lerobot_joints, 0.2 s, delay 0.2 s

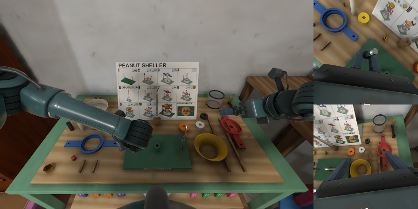R joints 89 81 -89 132 -121 59 49, 461 -285 235, 67 13 -74, 19 -98 0, 110. L joints 92 20 -116 117 -127 89 132, 434 103 100, 50 27 -82, 48 -88 0, 19. Torso joints 374. Base. Head 0 40. Camera 114 0 552, 77 0 -64, 0 -100 0
{"right_j1.pos": 88.9, "right_j2.pos": 81.2, "right_j3.pos": -89.1, "right_j4.pos": 132.1, "right_j5.pos": -121.0, "right_j6.pos": 58.7, "right_j7.pos": 49.1, "right_grip.pos": 100, "left_j1.pos": 92.4, "left_j2.pos": 20.4, "left_j3.pos": -115.9, "left_j4.pos": 116.5, "left_j5.pos": -126.9, "left_j6.pos": 89.0, "left_j7.pos": 132.3, "left_grip.pos": 17, "t1.pos": 374.5, "forward.pos": 0.0, "left.pos": 0.0, "turn_left.pos": 0.0, "pan.pos": 0.0, "tilt.pos": 40.0}

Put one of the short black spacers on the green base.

{"right_j1.pos": 89.2, "right_j2.pos": 81.2, "right_j3.pos": -88.9, "right_j4.pos": 132.1, "right_j5.pos": -120.5, "right_j6.pos": 59.0, "right_j7.pos": 48.9, "right_grip.pos": 100, "left_j1.pos": 89.1, "left_j2.pos": 18.8, "left_j3.pos": -119.3, "left_j4.pos": 113.5, "left_j5.pos": -130.8, "left_j6.pos": 86.4, "left_j7.pos": 134.3, "left_grip.pos": 14, "t1.pos": 371.7, "forward.pos": -0.1, "left.pos": 0.0, "turn_left.pos": 0.0, "pan.pos": 0.1, "tilt.pos": 40.1}
